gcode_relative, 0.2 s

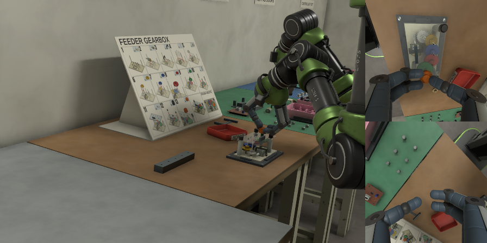R 403 -288 118, 0 0 -100, -71 71 0, 15, tips 0 -16 130, 12 15 131, -12 15 130. L 348 -31 65, 14 -19 -97, 98 -8 16, 9, tips 0 13 129, 12 -13 130, -12 -12 130. Base. Camera -87 1169 391, 48 -84 -25, -86 -51 9

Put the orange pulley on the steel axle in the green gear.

T1 G91 G1 X0.0 Y0.0 Z0.0 A0.0 B0.0 C0.0 S14.8
T2 G91 G1 X0.1 Y0.8 Z-2.7 A-5.0 B-0.8 C0.0 S0.0
